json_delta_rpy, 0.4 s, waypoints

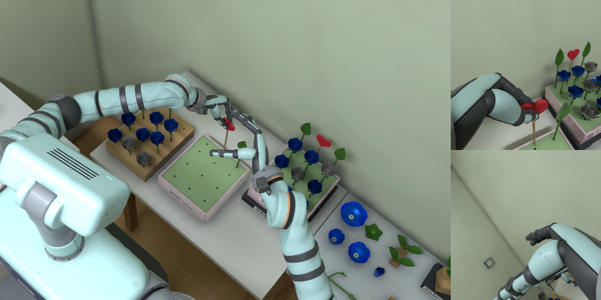R 370 -67 591, -24 96 -10, 96 26 12, 81, tips 13 -10 103, 18 89 104, 3 90 105. L 578 48 254, -2 -62 -79, -100 1 2, 4, tips 12 -29 105, 18 -44 106, 3 -47 105. Base. Camera -125 -348 1537, 43 23 -87, 63 -77 10

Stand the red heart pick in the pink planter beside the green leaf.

{"right": {"position": {"x": 0.7, "y": -0.2, "z": -0.2}, "rotation": {"roll": -0.1, "pitch": 0.0, "yaw": 0.0}}, "left": {"position": {"x": 1.2, "y": 0.5, "z": -3.7}, "rotation": {"roll": 0.6, "pitch": 2.0, "yaw": 0.0}, "grip": 0.00, "thumb": {"thumb_x": 1.0, "thumb_y": -4.1, "thumb_z": -1.0}, "index": {"index_x": 0.1, "index_y": -1.0, "index_z": 0.0}, "middle": {"middle_x": 0.1, "middle_y": 0.5, "middle_z": -0.2}}, "base": {"forward": 0.0, "left": 0.2, "turn_left": 0.0}}
